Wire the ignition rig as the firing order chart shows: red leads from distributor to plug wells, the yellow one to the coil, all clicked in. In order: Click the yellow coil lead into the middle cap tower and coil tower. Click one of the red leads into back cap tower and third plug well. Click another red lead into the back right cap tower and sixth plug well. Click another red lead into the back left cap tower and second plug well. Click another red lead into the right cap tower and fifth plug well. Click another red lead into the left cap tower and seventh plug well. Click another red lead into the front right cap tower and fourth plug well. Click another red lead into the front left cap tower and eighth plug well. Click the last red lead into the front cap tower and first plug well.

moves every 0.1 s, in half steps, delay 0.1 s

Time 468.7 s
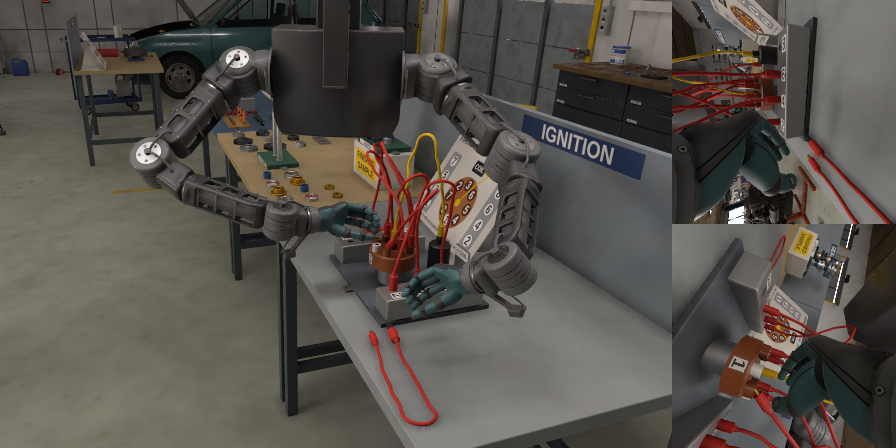C523 R526635560595524481523485596027t515526624i521568626m504567625r488568622e398602580 L544648497423563496502496400028t515475624i521431625m504432625r487431622e600587554

R513502481528476503500
R513502481527476504500
R513504481527476504500
R513504481527476506500
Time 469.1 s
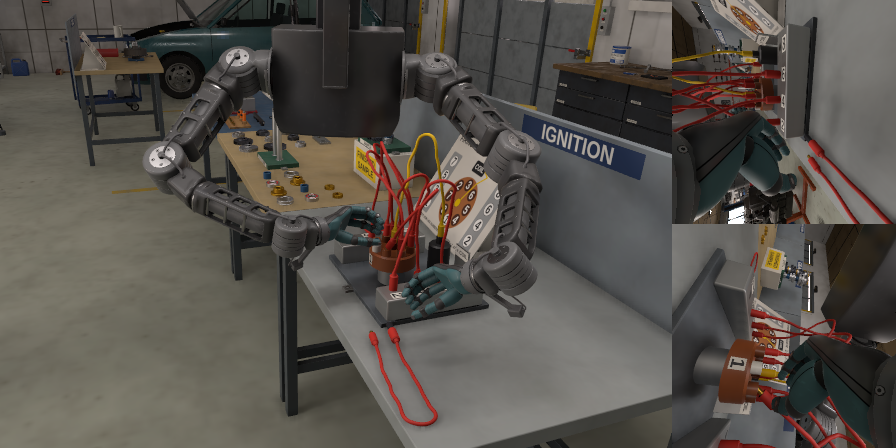C523 R528636557596529502508467594027t515526624i521568626m504567625r488568622e409602572 L544648497423563496502496400028t515475624i521431625m504432625r487431622e600587554

R513506481529476505500
R513504481528476503500
R513504483527476504500
R509502489516484503500
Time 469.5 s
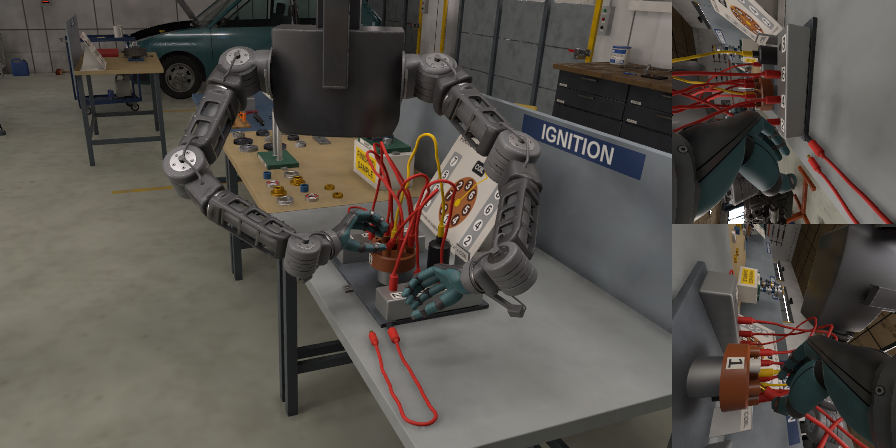C523 R530637553593529524493449586027t515526624i521568626m504567625r488568622e424603566 L544648497423563496502496400028t515475624i521431625m504432625r487431622e600587554

hold
hold
hold
hold
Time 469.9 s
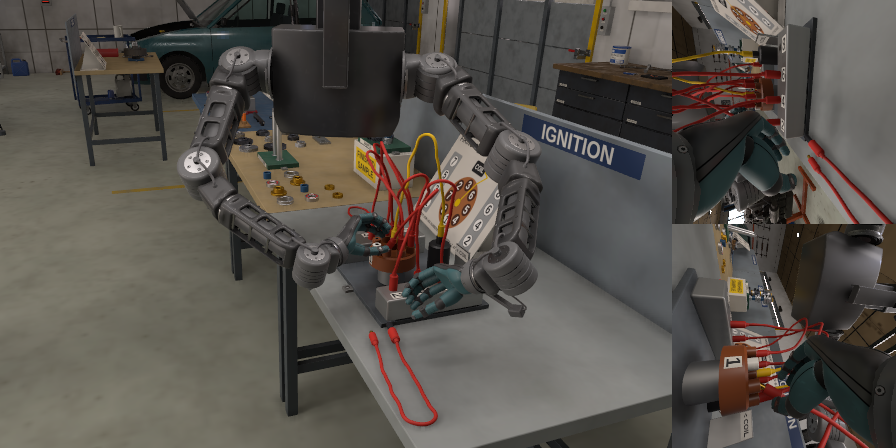C523 R531637553591529530490445583027t515526624i521568626m504567625r488568622e426602566 L544648497423563496502496400028t515475624i521431625m504432625r487431622e600587554

hold
hold
R509504503
R519508506499500503500
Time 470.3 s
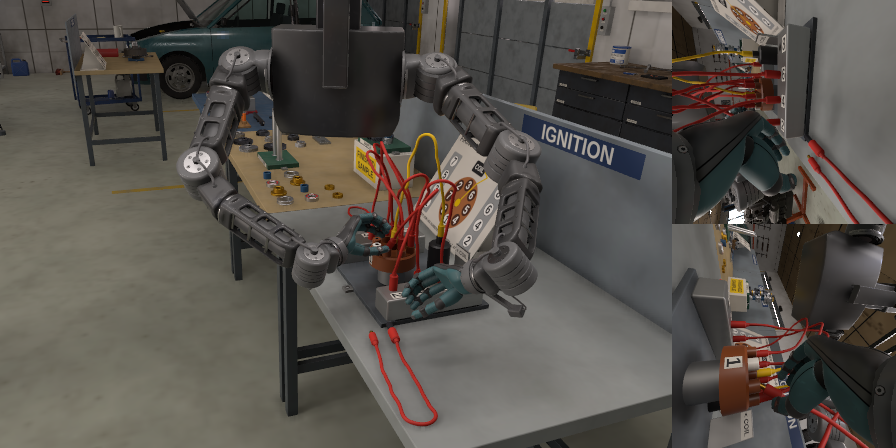C523 R531637553591529530490445583027t515526624i521568626m504567625r488568622e426602566 L544648497423563496502496400028t515475624i521431625m504432625r487431622e600587554

R525512511
R522510510499500504500
R513508506
hold
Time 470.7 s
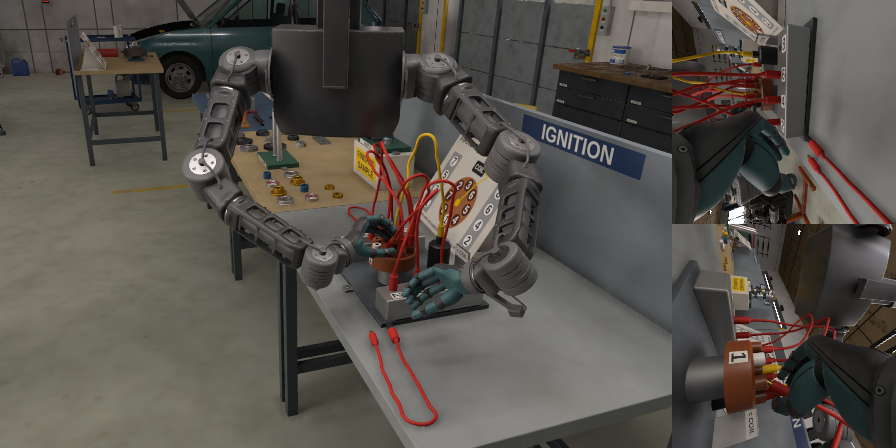C523 R536639555590531530491445583027t515526624i521568626m504567625r488568622e429603565 L544648497423563496502496400028t515475624i521431625m504432625r487431622e600587554

hold
hold
Rt500506500i500494500m500495500r500494500
hold
Ri500494500m500495500r500494500
